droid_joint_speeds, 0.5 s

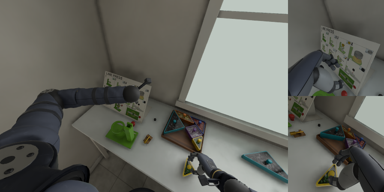R joints 31 61 -81 127 5 -42 81, 364 -135 952, -3 30 -95, 97 25 5, 34, tips 15 22 124, 23 71 125, 6 72 125, -10 40 66, -22 39 59. L joints 61 53 -73 122 29 -102 126, 527 266 1119, 30 -12 -95, -49 -87 -5, 34, tips 15 -22 125, 24 -71 126, 6 -71 125, -10 -40 66, -22 -39 60. Torso joints 880. Base. Camera 126 32 1595, 66 28 -69, 39 -92 0

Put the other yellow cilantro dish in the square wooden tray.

[-0.13, -0.07, 0.02, -0.19, -0.16, 0.15, 0.06, 0.64, 0.000, 0.000, 0.000, 0.000, 0.000, 0.000, 0.000, 0.000, 0.000, 0.000, 0.000, 0.000, 0.000, 0.000, 0.000, 0.00, 0.00, 0.00, 0.00, 0.00, 0.00, 0.00, 0.64, 0.000, 0.000, 0.000, 0.000, 0.000, 0.000, 0.000, 0.000, 0.000, 0.000, 0.000, 0.000, 0.000, 0.000, 0.000, 0.000, 0.000, 0.000, 0.000]
